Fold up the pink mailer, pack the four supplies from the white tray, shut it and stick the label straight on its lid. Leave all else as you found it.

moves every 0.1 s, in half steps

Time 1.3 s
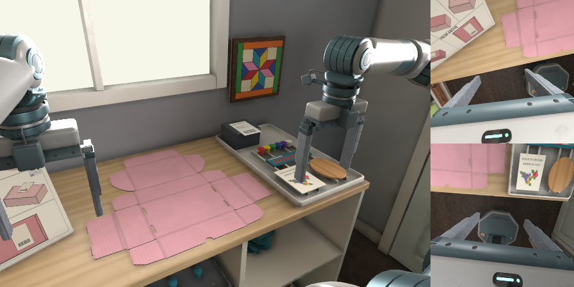C527 R564591392500600500591500541128e638535434 L432587344500600499591501541128e446541263

R502498499 L502498499
B501504501
B504515503
B508530506
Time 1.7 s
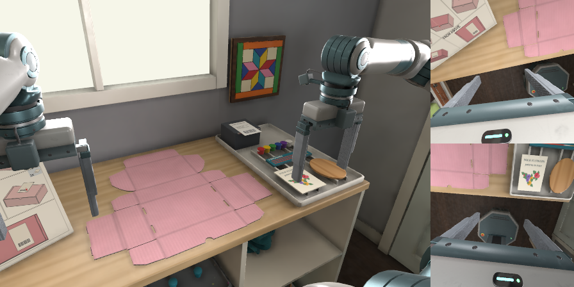C527 R561591391500600500591501542128e635535433 L429586343499600499591501542128e444541262

B511543510
B513553512
L499500496 B515558513
R503498497 L503496497 B515559513
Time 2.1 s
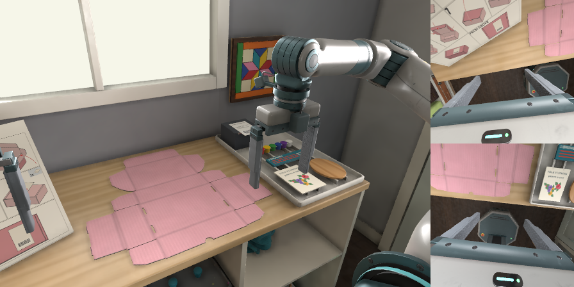C527 R534591385500600500589500545128e609535430 L404587332500600499589500545128e424541253

B514555513
B511547511
B508535508
B505520504
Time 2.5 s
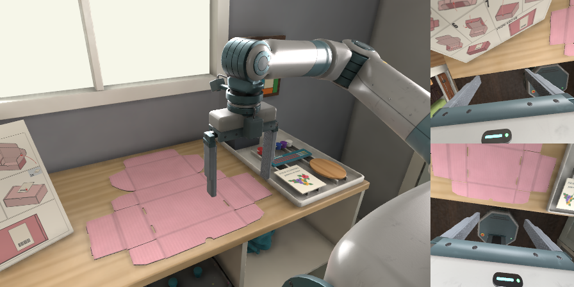C527 R513591379501600500588499547128e585535426 L384587322500600499588500547128e406541243

hold
hold
hold
hold
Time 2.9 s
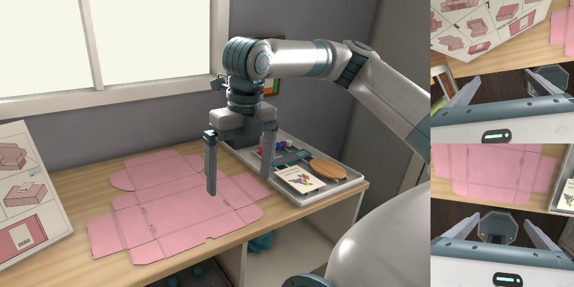C527 R514591380500600500588500547128e584535426 L385586323499600499588501547128e404541243

hold
hold
hold
hold
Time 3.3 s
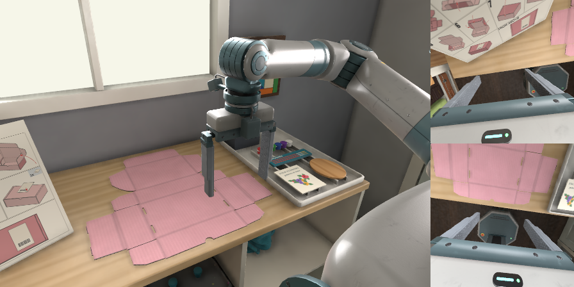C527 R513591379500600500588500547128e583535426 L384587322500600499588500547128e404541243

R500502519500500500496 L516502522500500500496
R496508539500500500488 L529510547500500500489
R493516566 L546518579
R494520587499500503493 L561522604501500497482
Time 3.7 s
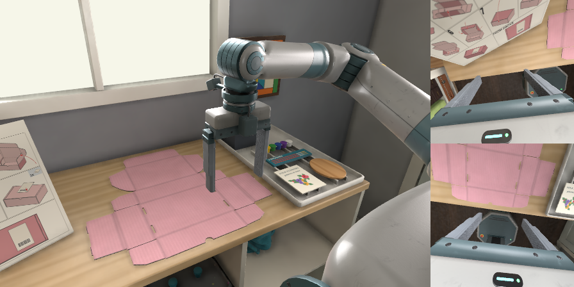C527 R512592386500600499588500548109e585536427 L388589330500600499588501547110e404539247

R493524597 L568524618e498452594
R492524602499500504493 L572526625503500497493
R489524605 L572526625
R489524605501500504492 L574528625504500499493
